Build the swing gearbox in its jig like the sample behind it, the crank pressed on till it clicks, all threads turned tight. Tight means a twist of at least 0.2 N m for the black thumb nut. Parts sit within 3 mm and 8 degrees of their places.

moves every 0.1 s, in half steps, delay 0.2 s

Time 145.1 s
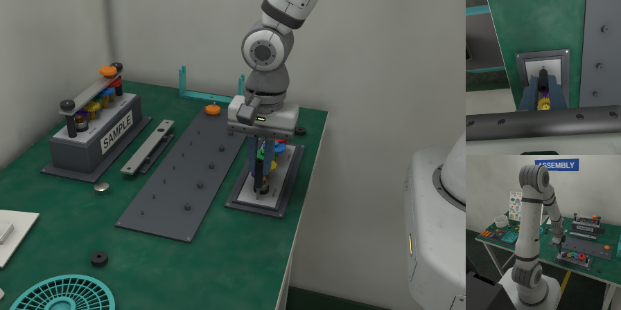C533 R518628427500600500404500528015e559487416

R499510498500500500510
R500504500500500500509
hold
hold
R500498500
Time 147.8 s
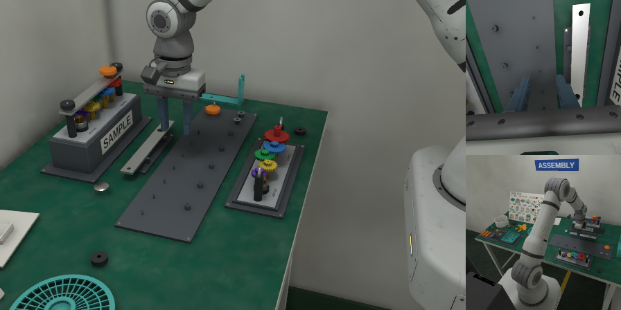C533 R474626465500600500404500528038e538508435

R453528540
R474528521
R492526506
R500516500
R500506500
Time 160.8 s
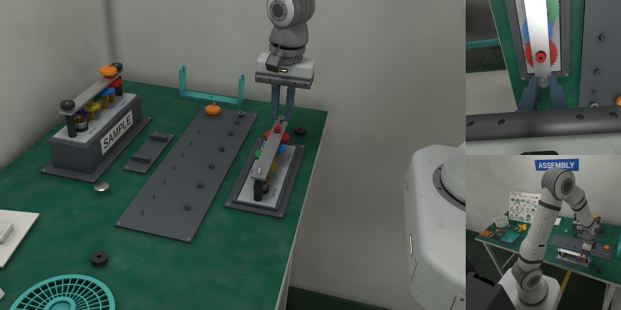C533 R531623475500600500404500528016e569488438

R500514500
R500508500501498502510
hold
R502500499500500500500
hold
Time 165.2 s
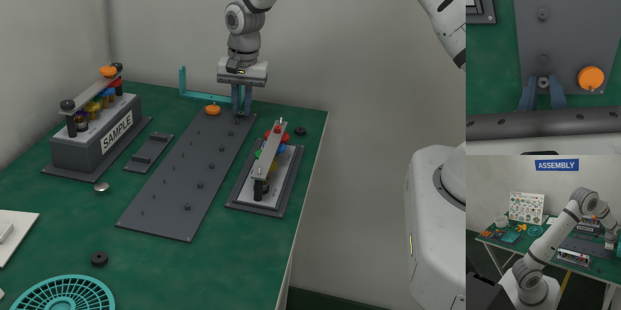C533 R511639510500600500402500519017e554513462

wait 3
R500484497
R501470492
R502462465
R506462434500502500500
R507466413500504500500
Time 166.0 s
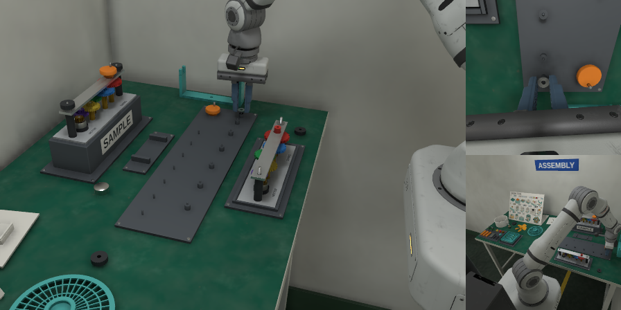C533 R512635508500600500402500519017e555509459

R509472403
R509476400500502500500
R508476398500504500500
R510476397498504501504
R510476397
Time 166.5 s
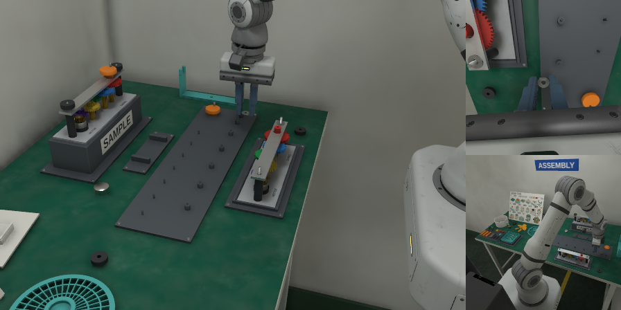C533 R514626481500600501402500522016e558496443

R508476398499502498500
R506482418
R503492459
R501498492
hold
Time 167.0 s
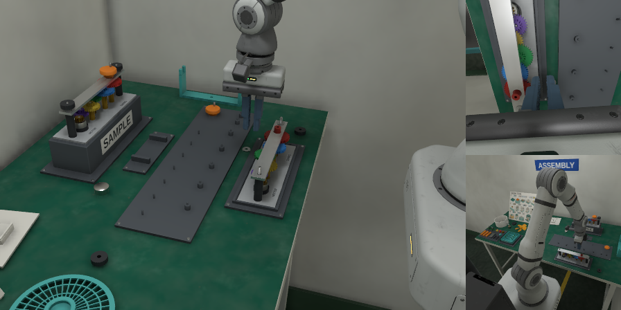C533 R516621459500600501403500523010e562488430

R500500503500496500520
R499504508500480500500
R498506514500468500500
R498506517500462500500
R498506517500462500500
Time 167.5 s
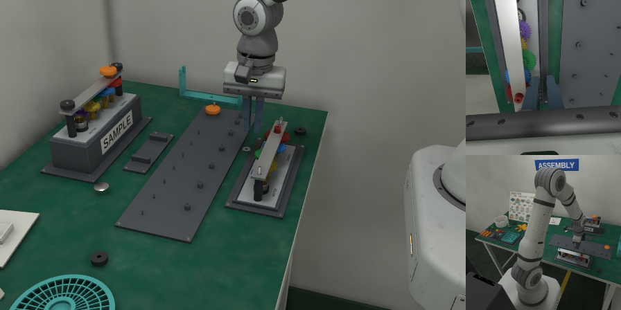C533 R515622461500600500401500511010e561489431

R499506518500462500500
R498508520500462500500
R498508517500462500500
R498508517500462500500
R498506517500462500500
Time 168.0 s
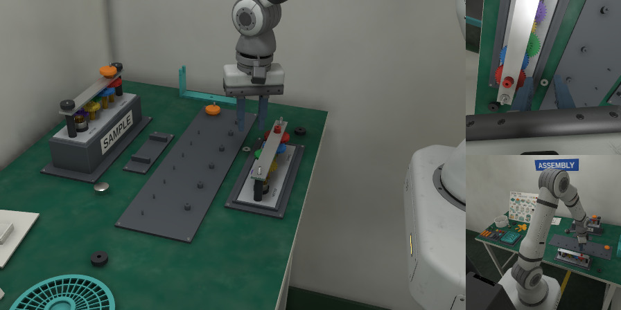C533 R515624466500600500403500475030e560491434

R498508517500462500500
R498510517500462500500
R498510517500462500500
R500510516500462500500
R498510514500462500500
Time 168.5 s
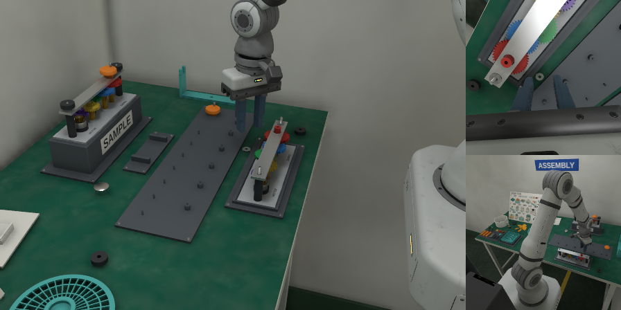C533 R514626470500600500416500445030e558493438

R498512514500462500500
R498512514500462500500
R499514511500462500500
R499516508500462500500
R501518507500462500500
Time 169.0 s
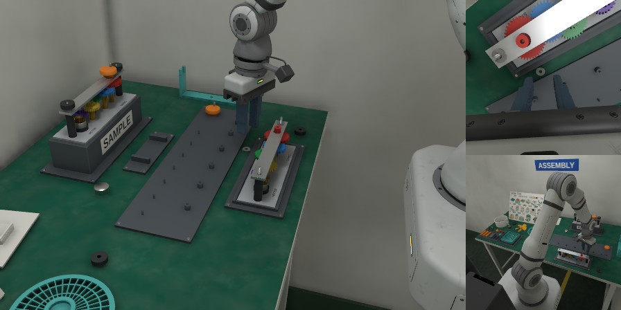C533 R514629474500600500441500419030e557496441

R499516506500464500500
R500518503500470500500
R500518500500476500500
R500518500
R500516500
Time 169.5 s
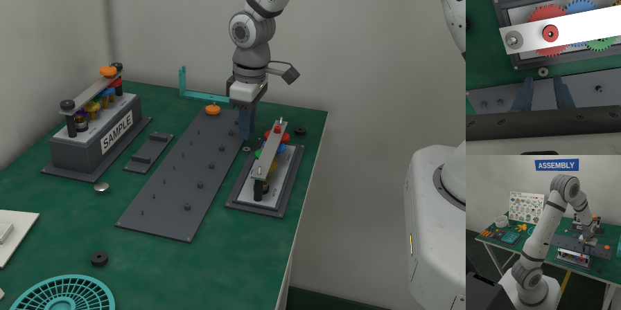C533 R514635475500600500471500404030e554499444

R500510500
R500504500
hold
hold
R500510500
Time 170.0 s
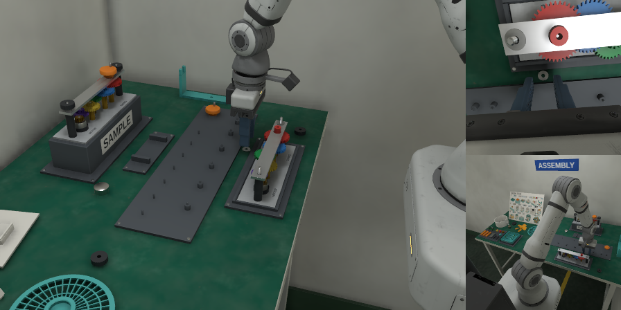C533 R514637475500600500473500404030e553500445

R500518500
R500522500
R500520500
R500516500
R500510500
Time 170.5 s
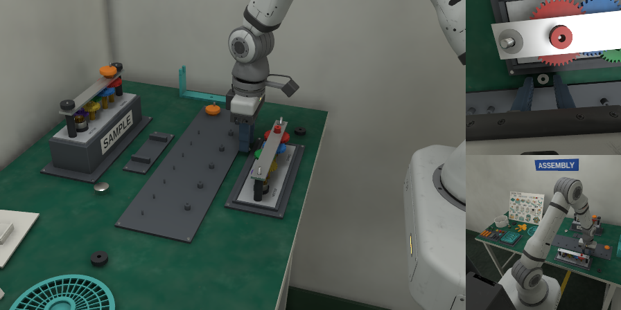C533 R514642475500600500472500404030e551503446

hold
hold
R502500499500500500481
hold
hold
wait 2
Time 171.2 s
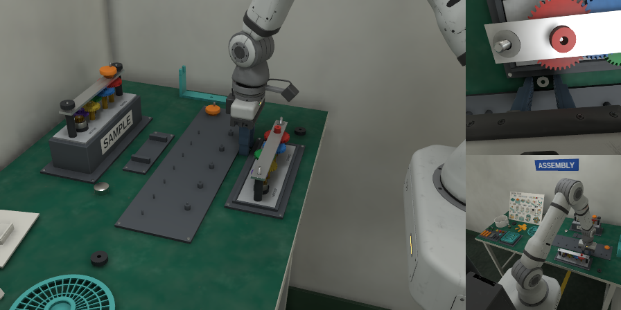C533 R514643475500600500472500404025e550504447

hold
hold
R500500500500500500494
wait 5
R500478500
R500454500500502500500
R501444489500514500500
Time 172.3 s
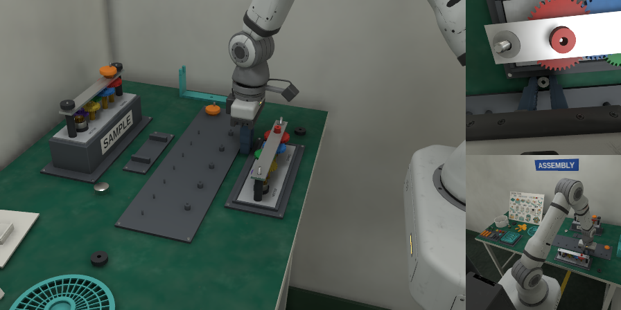C533 R514641475500600500472500404017e551503446

R504448473500528500500
R503456459500534500500
R504464451500534500500
R504472445500534500500
R505476442500534500500
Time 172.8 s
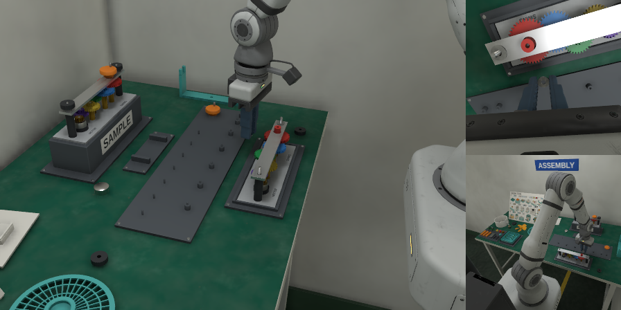C533 R515628467500600500451500413017e557493437

R506478441500534500500
R506478441499534498500
R505478442497534500500
R504478441498534501500
R506480441500536500500
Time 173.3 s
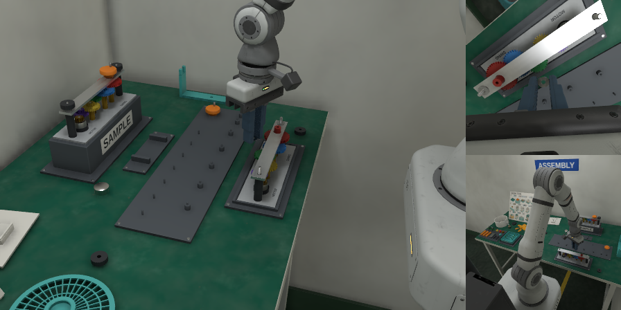C533 R516622451500600500426500433017e562487426

R506480441500536500500
R505480442500534500500
R505482439500534500500
R504488441498534501500
R504496445498532501500
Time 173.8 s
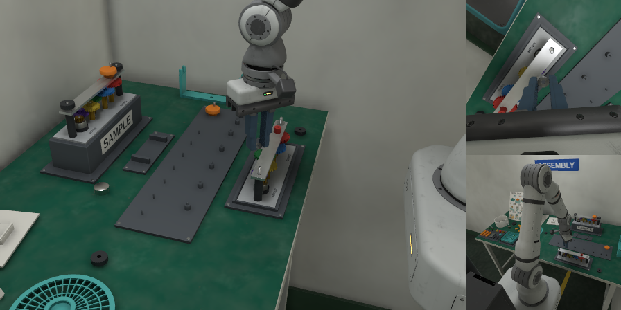C533 R517617435500600501408500460017e567482417

R504510466499520498500
R503520487499508498500
R500518500
R500508503
hold
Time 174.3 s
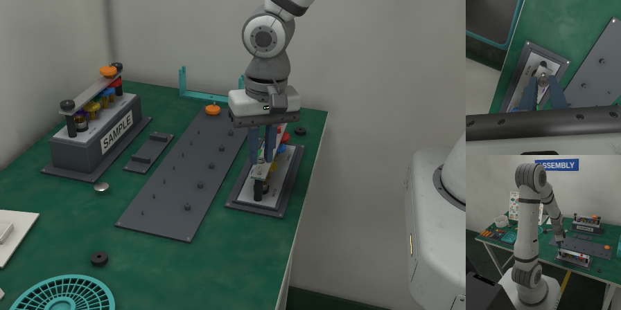C533 R518620427501600500403500475017e566483414

hold
R500502500
R500506500
R500512500
R500516500
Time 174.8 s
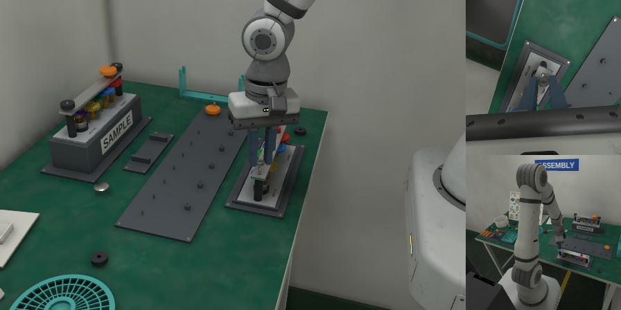C533 R518620427500600500403500475017e565483414

hold
R502504499
hold
R500500500
hold
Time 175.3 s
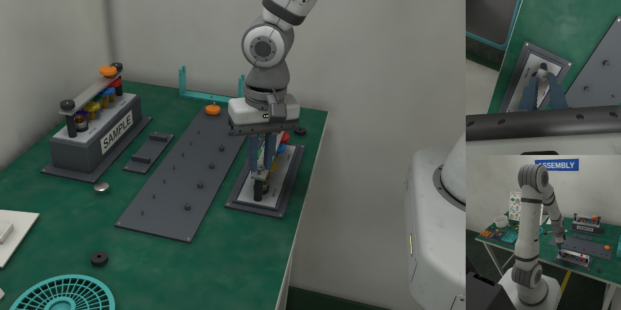C533 R518623427500600500403500475017e563484415

R500506500
R500514500
R500514500
R500508500500500500510
R500504500
hold
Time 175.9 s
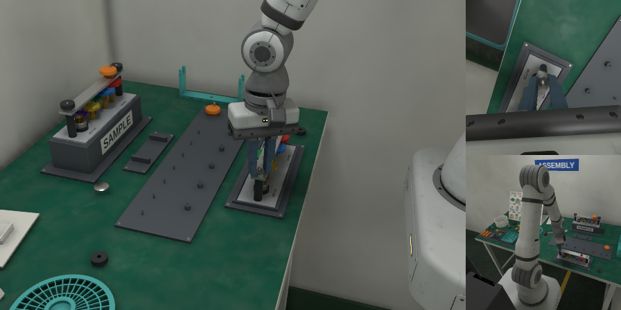C533 R518625427500600500403500475017e561485415

hold
hold
hold
R501484502500496500500
R503468507500492500500
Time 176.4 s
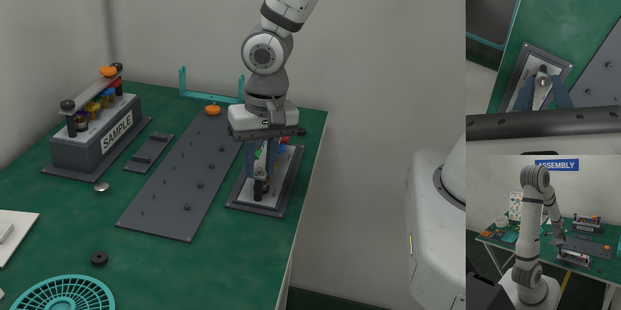C533 R518625427501600500403500475027e560485415

R515464531500482500500
R525472560500472500511
R533484579500468500500
R536494586500466500500
R539502589500466500500
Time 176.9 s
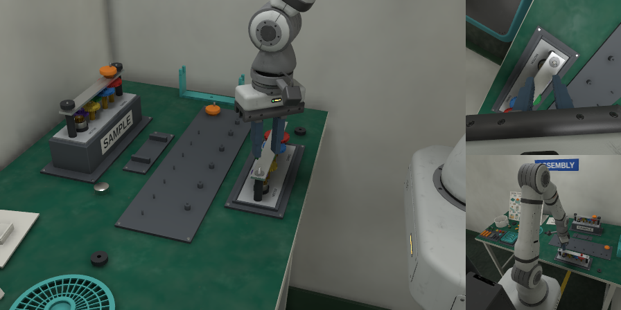C533 R523618439500600500410500457031e569482419

R537504591502466499500
R537502591502466499500
R539502589502466499500
R540502591500466500500
R538504592500466500500
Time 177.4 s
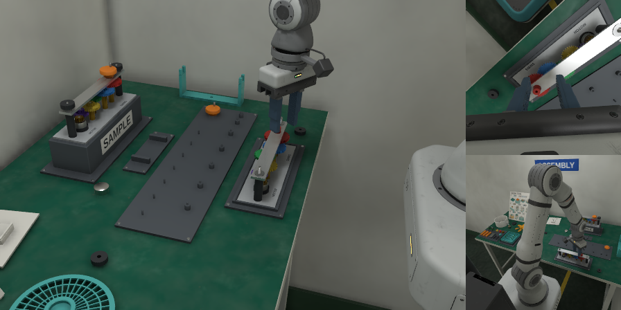C533 R533619463500600500427500431038e573483430

R537504591502466499500
R537508588502466499500
R536518586502466499500
R533532579502468499500
R520550548502468499500
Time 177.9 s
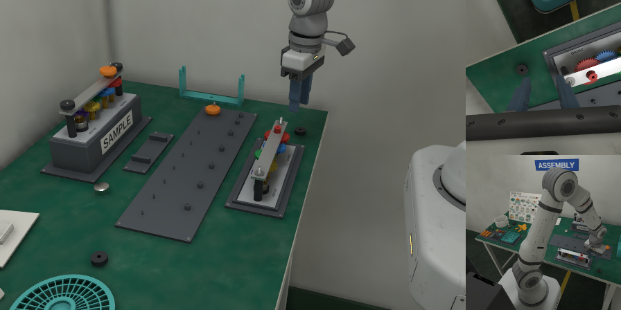C533 R543621487500600499453499412038e576487444

R508560519500468500500
R500550503501478502500
R500534500
R500518497
hold
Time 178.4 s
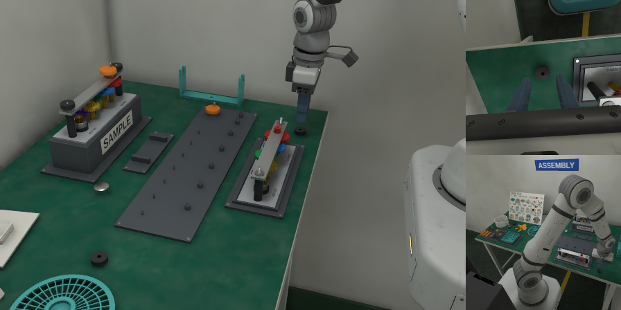C533 R546633494500600500473500404038e572495454

R500502500
hold
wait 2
R498512501
R498524501
R498530501
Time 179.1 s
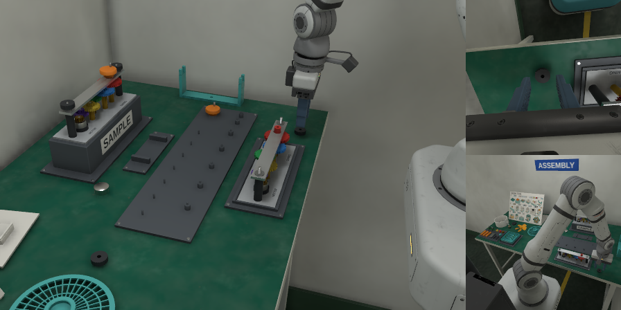C533 R546635494500600500473500404038e571496456

R498528501
R498518501
R498510501
hold
R501502502
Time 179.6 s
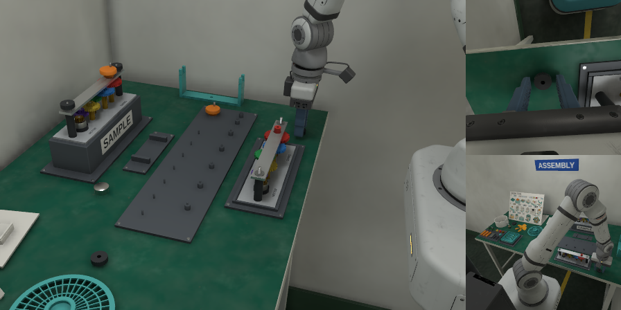C533 R545641494500600500472500404038e569500459

R501500502500500500479
hold
hold
hold
hold
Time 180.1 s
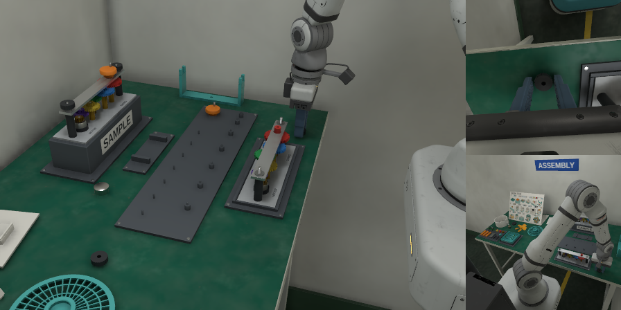C533 R545642494500600500472500404024e569500459

hold
R500500500500500500493
R500500500500500500504
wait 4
R499484498500496500500
R497466497500492500500
R489448483500484500500
R479440471500474500500
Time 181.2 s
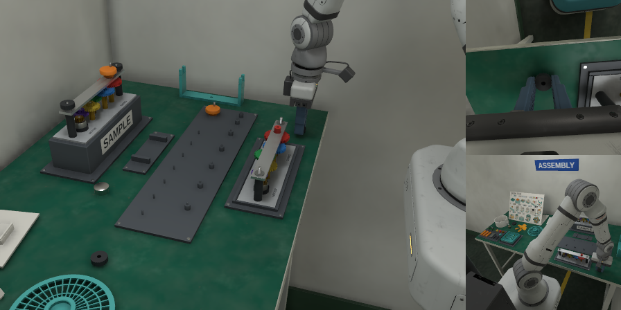C533 R545638494500600500475500403023e570498457

R472438459499470498500
R468442454499470498500
R467444452500470500500
R465448451500470500500
R465456451500470500500
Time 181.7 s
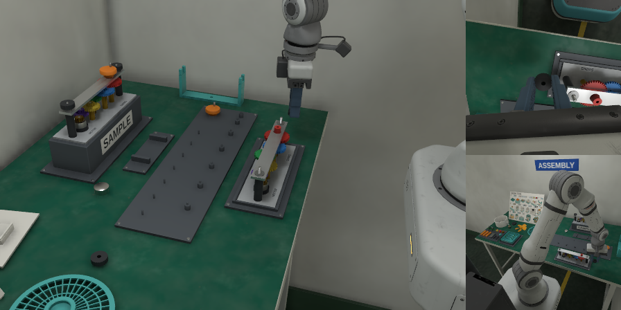C533 R538622483500600500501500400023e573488442

R468470457498472501500
R480494475498482501500
R494516492500492500500
R500518500
R500508500
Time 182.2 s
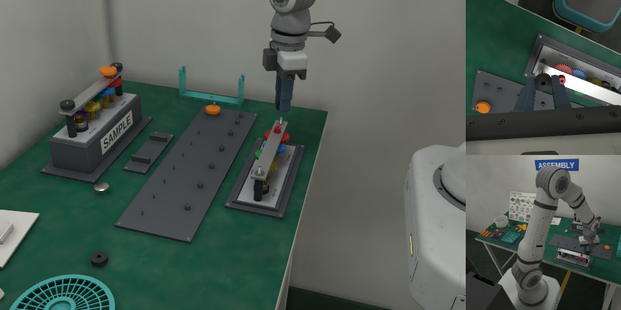C533 R531618475500600500521500402023e572485435

hold
hold
hold
R500502500
R501506502
R501512502
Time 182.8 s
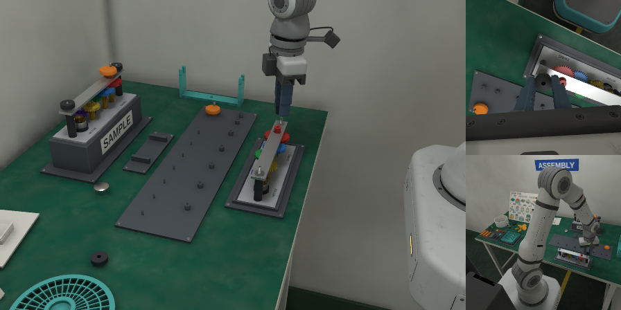C533 R531619475500600500521500402023e572486436

R500514500
R500510500
hold
hold
hold
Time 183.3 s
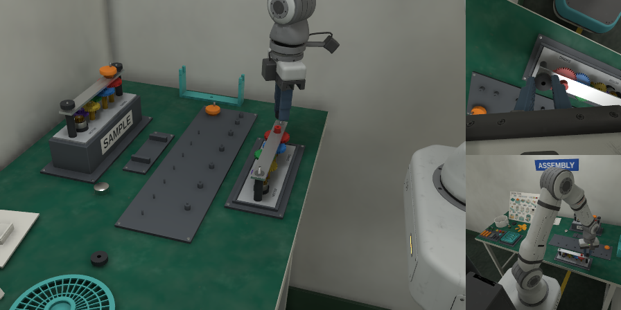C533 R531621475500600500521500402023e570487437

R500500500500456500500
R500502500500420500500
R500502500500440500500
hold
hold
R502500499500500500500
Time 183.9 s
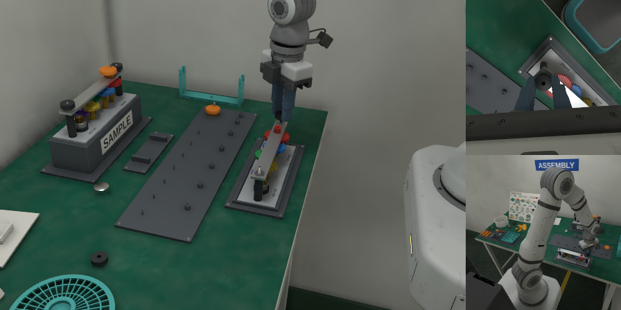C533 R531622475500600500557500418023e570487438

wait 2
R500502500
R500504500
R500506500
R500504500500506500500
R500502500500542500500
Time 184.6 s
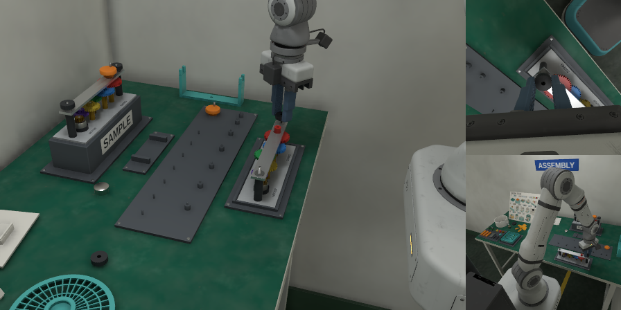C533 R531622475500600501557500418023e570487438

R500502500500582500500
R500500500500600500500
R500500500500604500500
R500500500500604500500
R500500500500604500500
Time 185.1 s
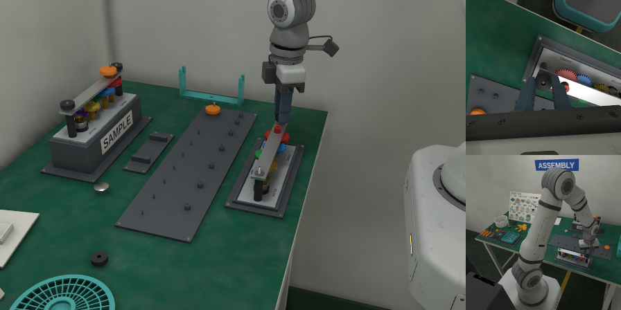C533 R531623475500600500501500400023e569488438

R500500500500604500500
R499500498500604500500
R499500498500604500500
R499500498500604500500
R499500498500604500500
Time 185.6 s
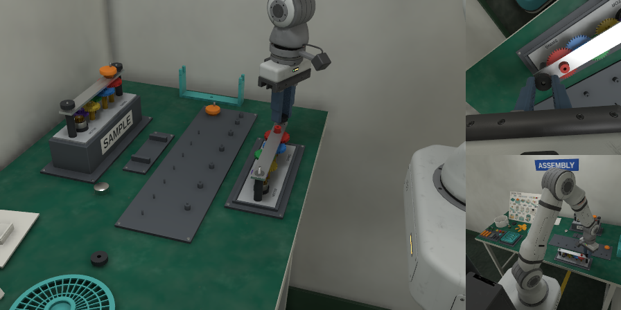C533 R531623475500600500418500443023e569488439

R500500497500604500500
R500500497500604500500
R499500498500604500500
R499498498500604500500
R499498498500604500500
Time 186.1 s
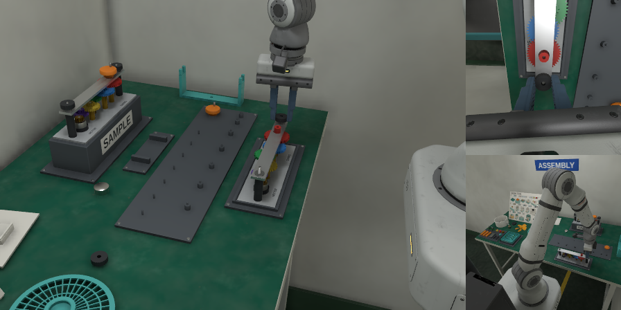C533 R531623475500600500410500544023e569488439

R502500499500604500500
R502500499500604500500
R500498500502604499500
R500498500502604499500
R500500500500604500500
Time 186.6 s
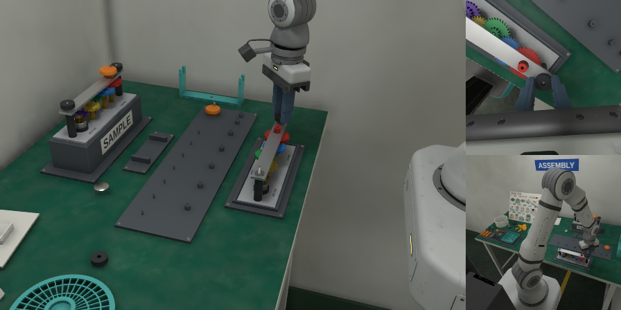C533 R532623475500600500485500599023e569488439

R500500500500598500510
R500498500500564500508
R500498500500526500500
hold
hold
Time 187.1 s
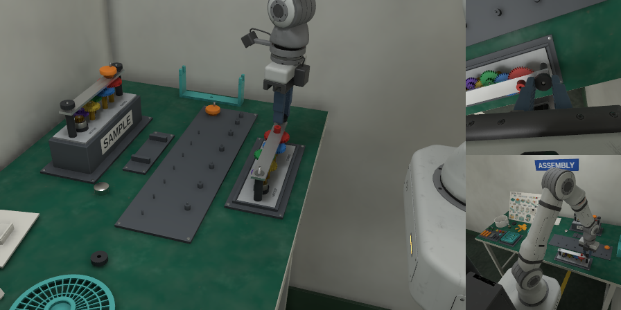C533 R531623475500600500550500587031e569488439

hold
hold
R500500500500454500500
R500500500500408500500
R500500500500390500500
R500500500500390500500
